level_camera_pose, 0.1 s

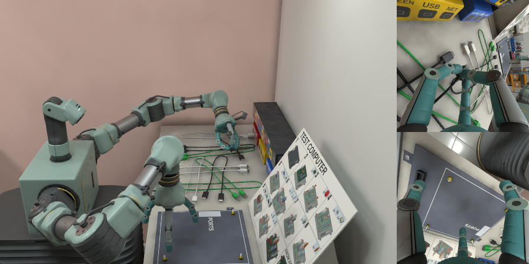R -81 722 960, 0 100 0, -2 0 100, 142, tips 0 -82 147, 71 41 147, -71 41 147. L 134 756 1534, 23 59 -77, 17 -81 -57, 7, tips 0 5 140, 14 -2 144, -15 -1 144. Base. Camera 805, 0 41 91, 100 0 0
R480681490500600500498500600142t500500500i500500500m500500500 L534689633523559423517419443007t500500500i500500500m500500500 B500500500

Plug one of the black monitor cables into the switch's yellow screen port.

R480680490 L536686642537559429528419448006t500491495i473509482m527508482
